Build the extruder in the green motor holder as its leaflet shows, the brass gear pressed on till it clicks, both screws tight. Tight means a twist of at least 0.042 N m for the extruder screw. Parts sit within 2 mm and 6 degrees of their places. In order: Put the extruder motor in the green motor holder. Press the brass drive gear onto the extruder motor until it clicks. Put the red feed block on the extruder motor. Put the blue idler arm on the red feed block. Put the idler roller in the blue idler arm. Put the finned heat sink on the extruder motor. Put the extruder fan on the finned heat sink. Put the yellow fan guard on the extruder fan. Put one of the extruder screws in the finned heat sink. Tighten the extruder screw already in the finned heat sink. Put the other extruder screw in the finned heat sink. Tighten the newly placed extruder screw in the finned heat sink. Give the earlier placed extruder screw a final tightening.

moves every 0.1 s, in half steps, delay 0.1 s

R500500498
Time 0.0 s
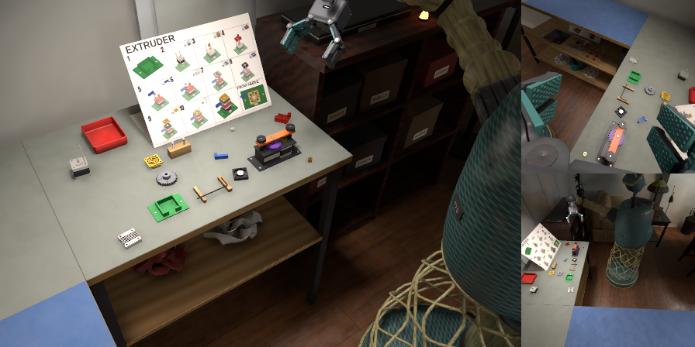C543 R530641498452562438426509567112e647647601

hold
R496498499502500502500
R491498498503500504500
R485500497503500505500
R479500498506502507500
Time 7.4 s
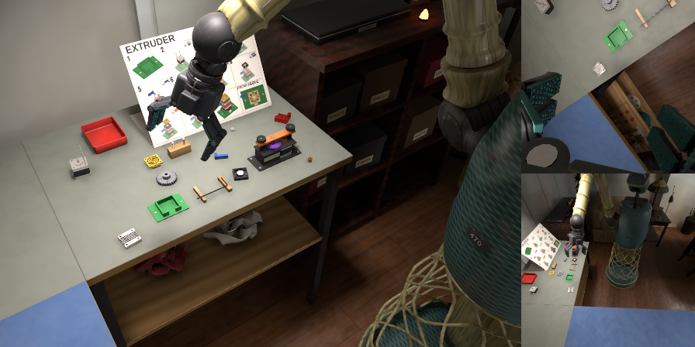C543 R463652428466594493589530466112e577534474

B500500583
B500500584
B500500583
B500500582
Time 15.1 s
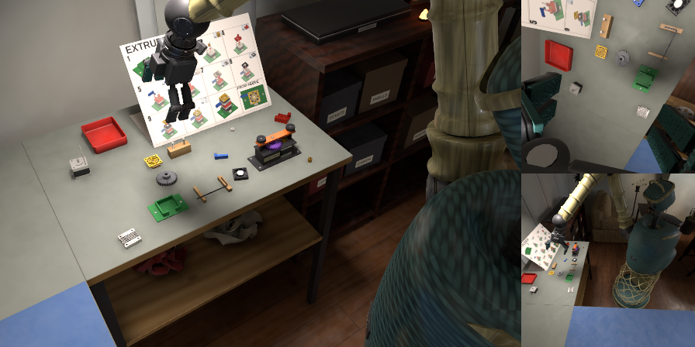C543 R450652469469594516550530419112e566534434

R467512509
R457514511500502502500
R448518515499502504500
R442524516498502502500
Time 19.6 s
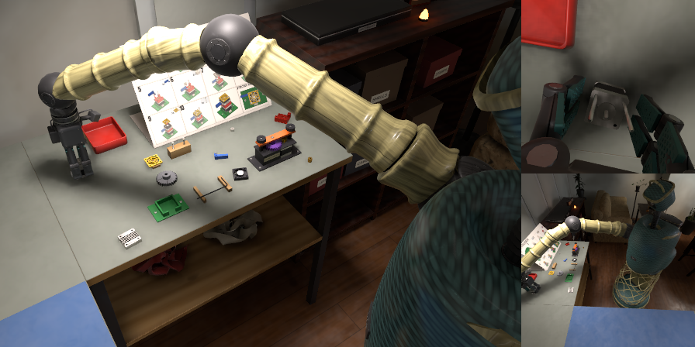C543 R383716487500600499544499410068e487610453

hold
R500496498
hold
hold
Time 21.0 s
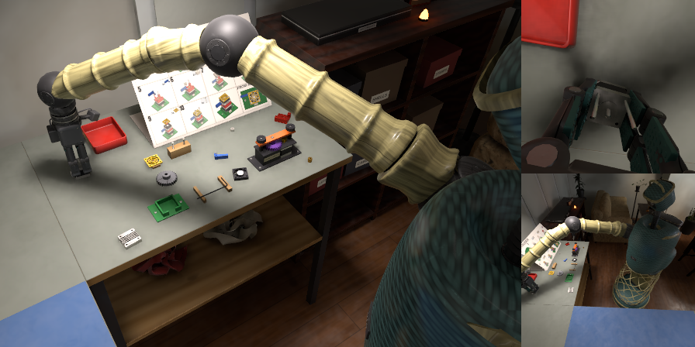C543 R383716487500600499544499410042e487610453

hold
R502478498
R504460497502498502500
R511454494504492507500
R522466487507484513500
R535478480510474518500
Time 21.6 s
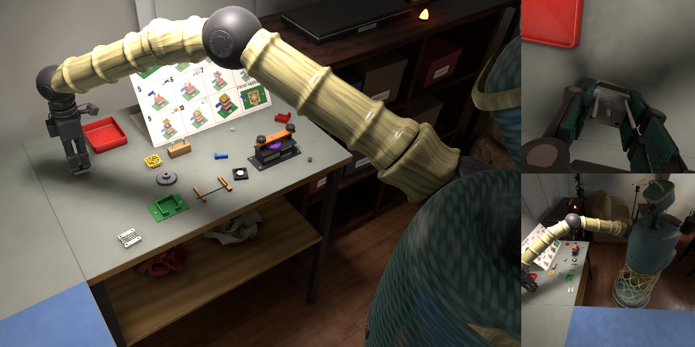C543 R384709486496600501547503412042e492600453

R544488476515466523500
R552490473517462525500
R557490468519458525500
R562492463523456520500
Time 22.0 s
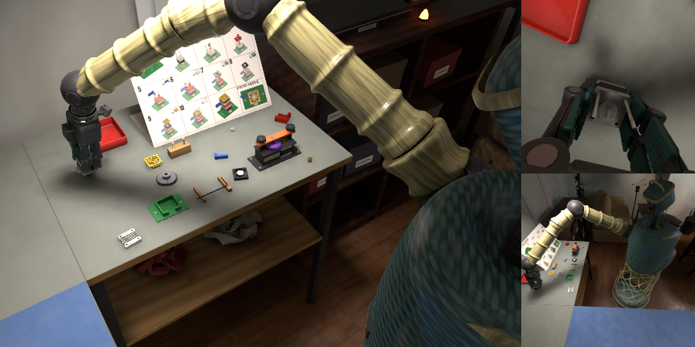C543 R394708481478597509566522429042e504581453

R568492461523454514500
R569492461522452506500
R572494462520450498500
R573496460519450494500
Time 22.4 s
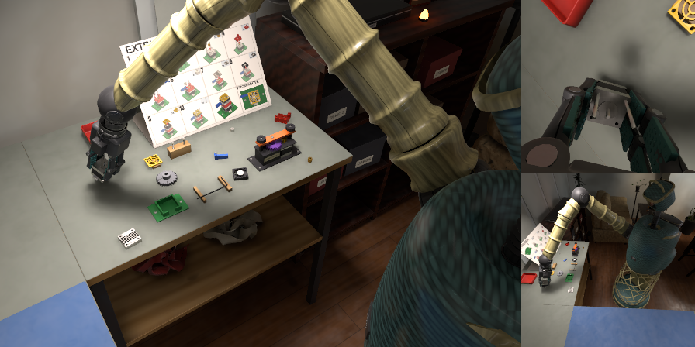C543 R409707473465592514584538461042e513568449

R573494460518450490500
R573494460516450487500
R571494461512450481500
R570496463510452478500
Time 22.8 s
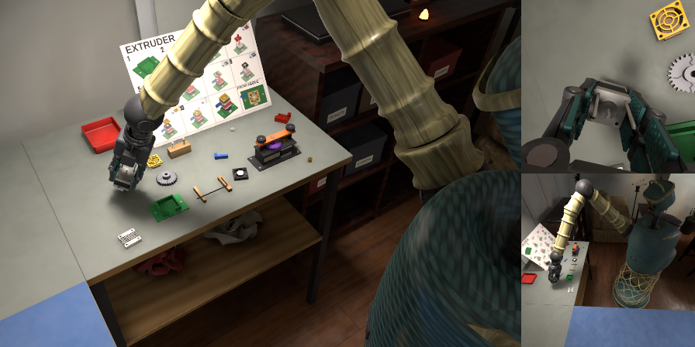C543 R425706464467593513594533501042e522561450

R566496466505454474500
R564496466500456469500
R561494469497458468500
R555496472494462471500
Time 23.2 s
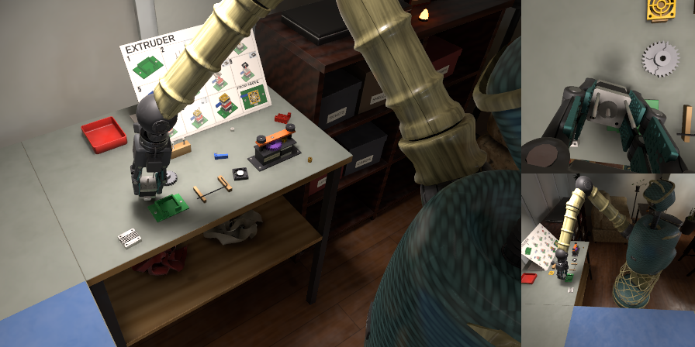C543 R439705456483598506593514535042e532563464

R548496474492466473500
R535496480494474479500
R524498487495482487500
R511498492496490493500
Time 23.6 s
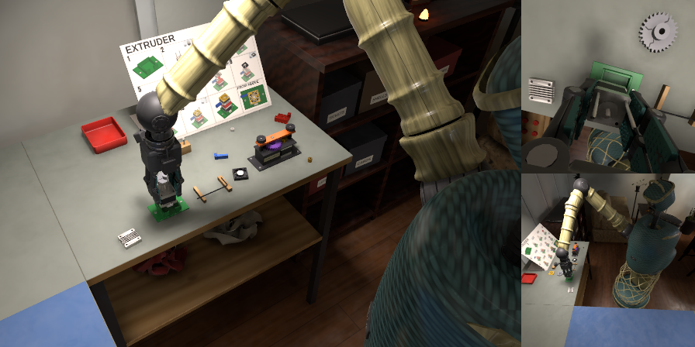C543 R448705451498600500584502554042e535567471

R504498497
hold
hold
R495506507497502496500
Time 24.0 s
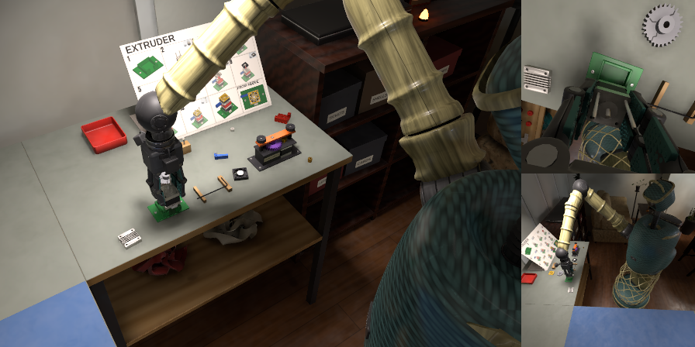C543 R449705450501600499582500558042e535569473

R491514514492504491500
R490522520488504490500
R490522520488504492500
R493520514493504495500
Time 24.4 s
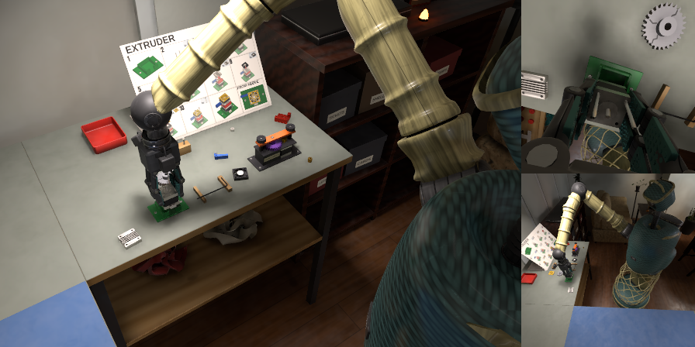C543 R447709454507599492583499556042e533577480

R497518505
R498512500502500502500
R498512500505500505500
R500512500505500505500
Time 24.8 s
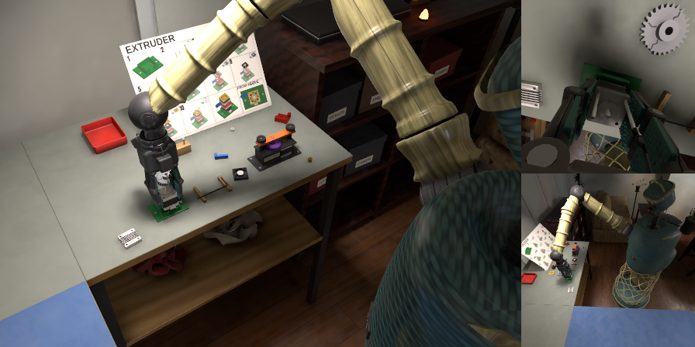C543 R447711455508599492584498554042e531577479

R502514500505500505500
R504506499508500507500
R504498497509500506500
hold
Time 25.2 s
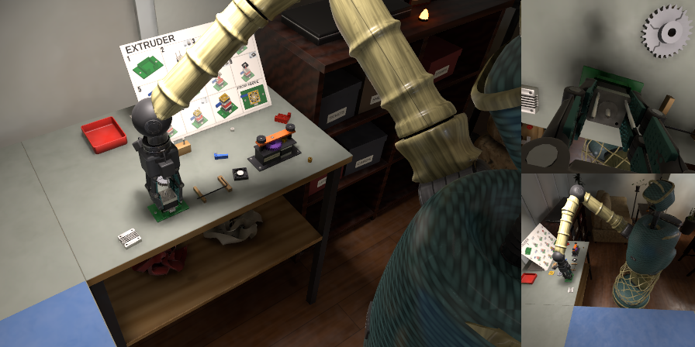C543 R447714455502600496584500555042e530575476

hold
R502498500
hold
R502500500
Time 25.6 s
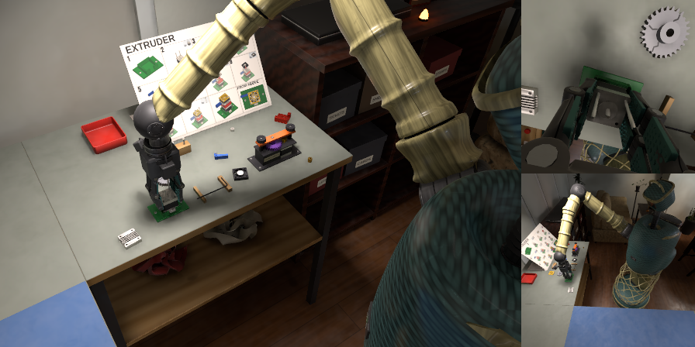C543 R447714455502600498584499554042e530574475

R502508500
R504516497
R504512497
hold
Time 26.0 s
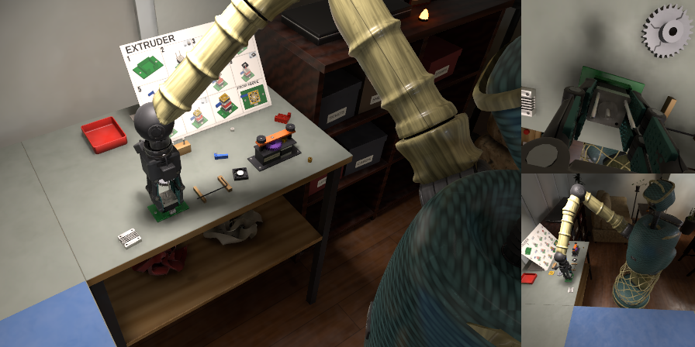C543 R447715454502600498584499554042e529574474

hold
R502504500
R502500500500500498513
hold
hold
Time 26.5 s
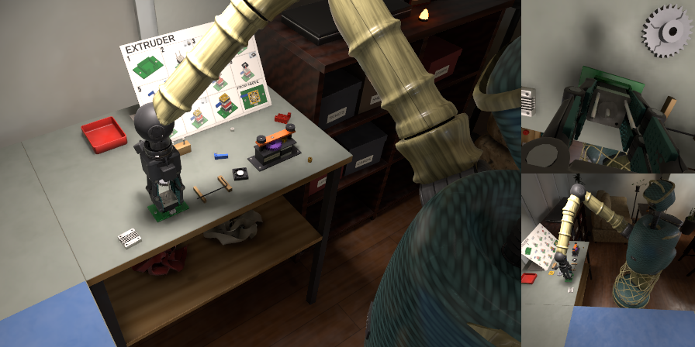C543 R447715454503600498584499555048e529574475

hold
hold
hold
R500476500
R500454500
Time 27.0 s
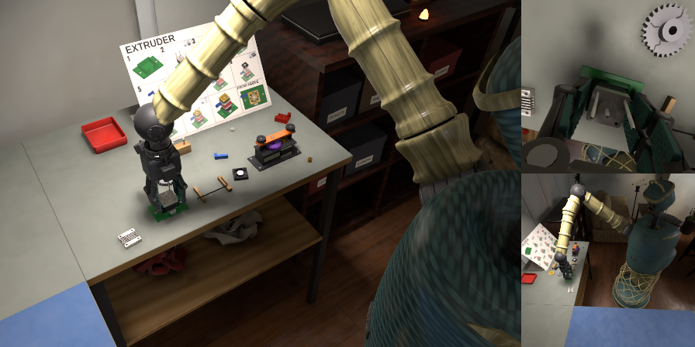C543 R447715454503600498584499555055e530574475

R502436498
R502430498500500502500
R506426501501502504500
R516430507503506505500
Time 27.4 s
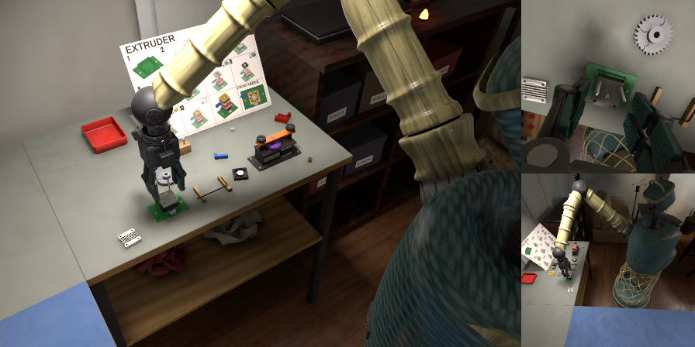C543 R447703454502600498584499554055e536569474

R536452515507514513500
R552478522511520522475
R567500527514522526500
R576512531512526526500
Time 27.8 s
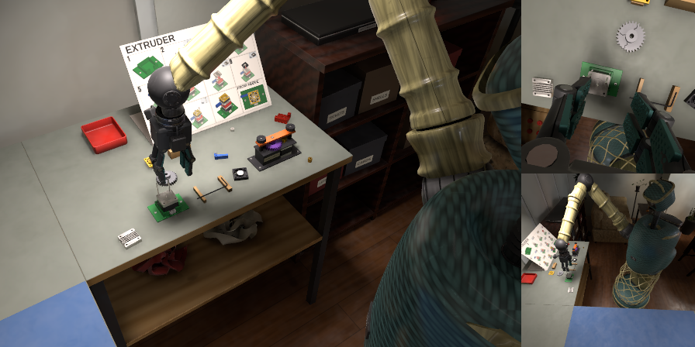C543 R454693457492600503588506546055e549558471

R583518534506528521500
R589520536503530514500
R594522540499532506500
R596524539496532499500
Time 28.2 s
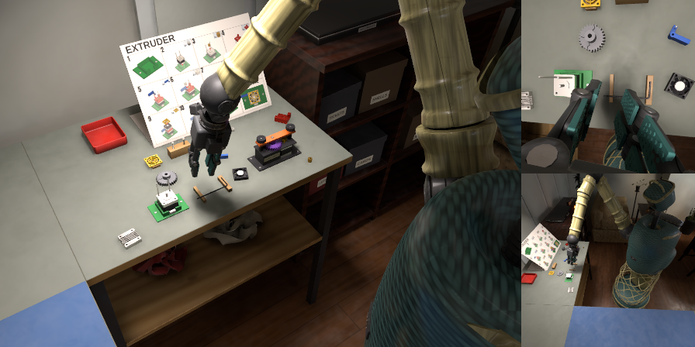C543 R475697466477596512595520525030e559544455

R596524539493532495500
R596524539492532493500
R596522537492534491500
R596522537492534491500
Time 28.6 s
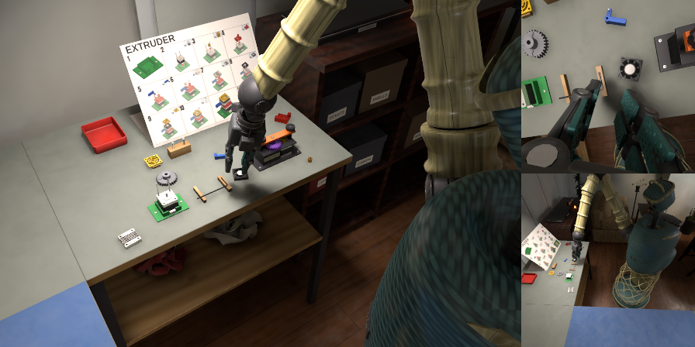C543 R493702473481597512598519503030e565543455

R596522539492532489500
R596522539492532489500
R594522538489532488500
R591522534489530488500
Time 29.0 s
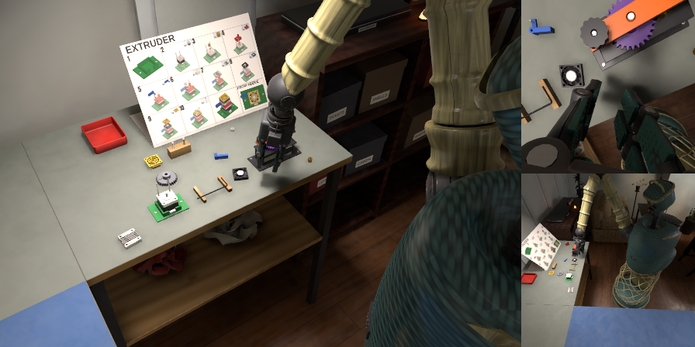C543 R517707481490599508596511475030e578544463

R580520532489526488500
R567518527490522490500e532514526
R544520517494516491500e494506509
R524522509497510495500e465504499
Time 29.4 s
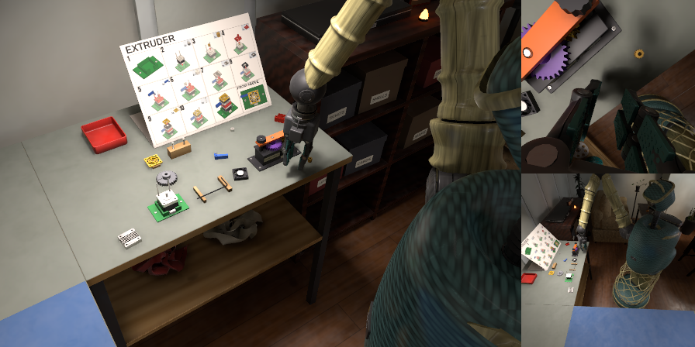C543 R532711487497600501591503458030e585547468

R509514504499504496500
hold
hold
hold
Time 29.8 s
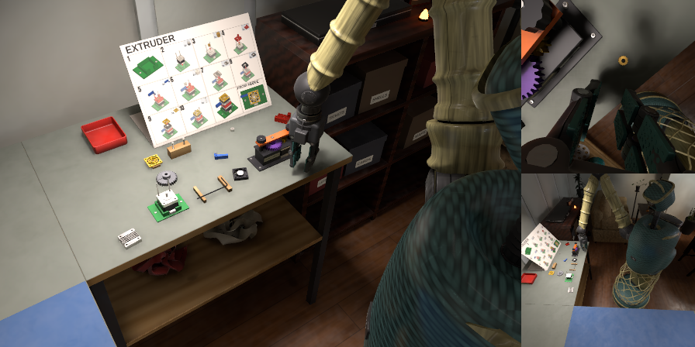C543 R535714488500600500589500454030e581547468

R498500498
hold
hold
R498500498
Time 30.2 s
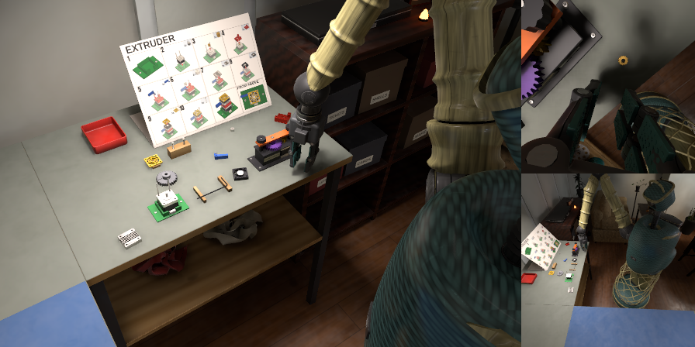C543 R535714488500600500589500454030e580547468

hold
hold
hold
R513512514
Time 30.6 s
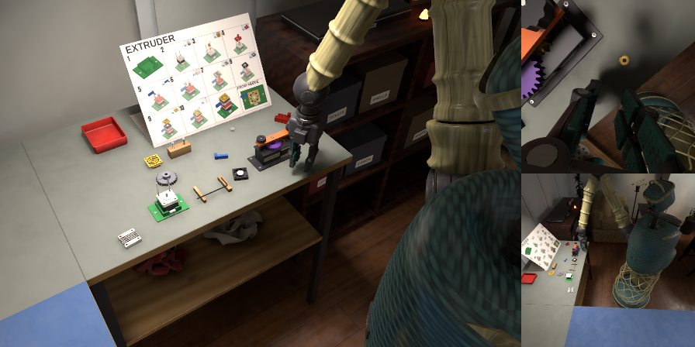C543 R535714488500600500589500454030e580547468

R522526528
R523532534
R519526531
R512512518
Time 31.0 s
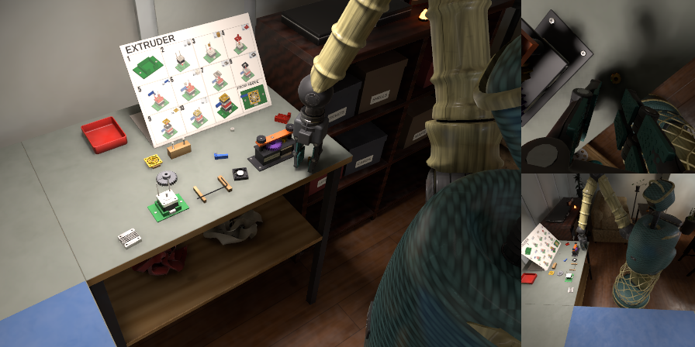C543 R539720494500600499589499454030e581551474

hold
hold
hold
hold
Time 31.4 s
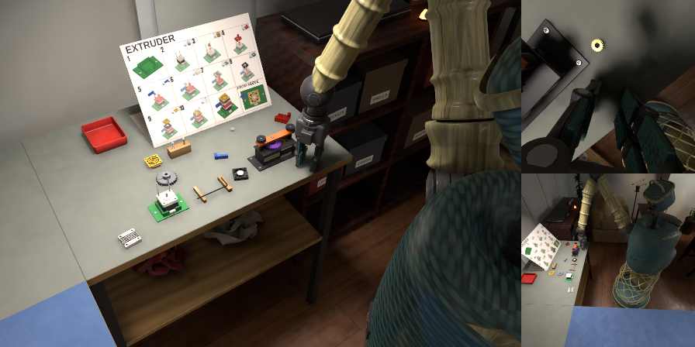C543 R540721495500600500589500454030e581552475

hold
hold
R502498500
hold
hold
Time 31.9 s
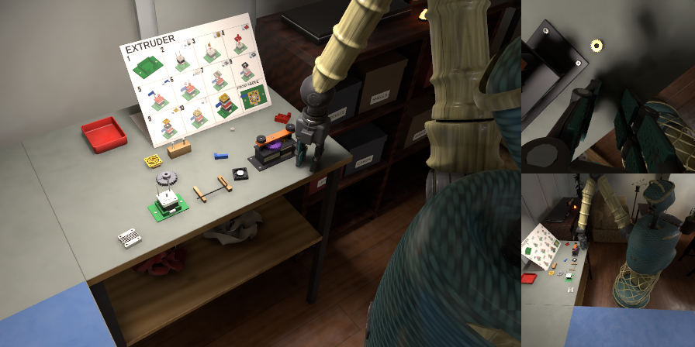C543 R540720495500600500589500454030e581552475

hold
R497478496500502500500
R492460491500508500500e512474469
R479464480500520500500e476472456
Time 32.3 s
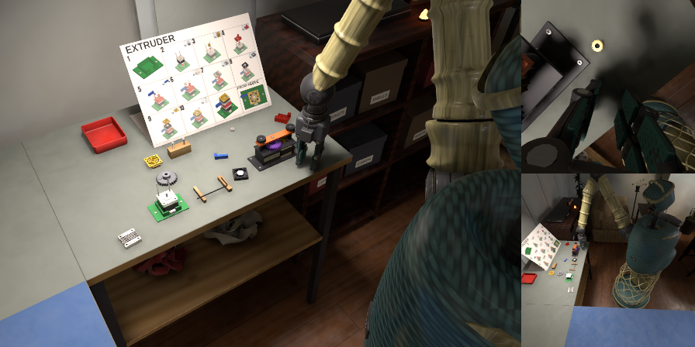C543 R539716495500600500588500452030e583549471

R468482472500532500500e453480459
R466494474500532500500e455488469
R476496481500524500500e467492478
R487496486498514502500e486496491
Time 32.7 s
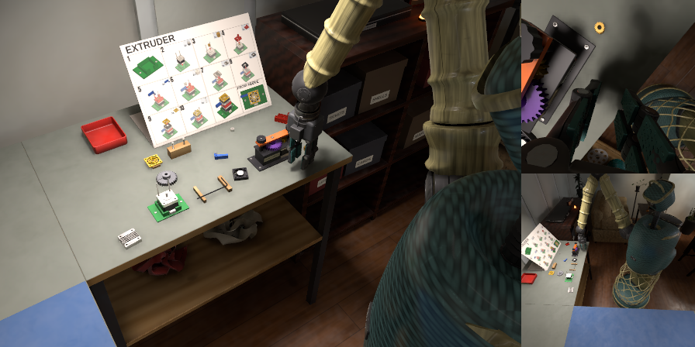C543 R533714490501600500576500434030e573546464

Re498498498
R500500500500500500500
hold
R500496500
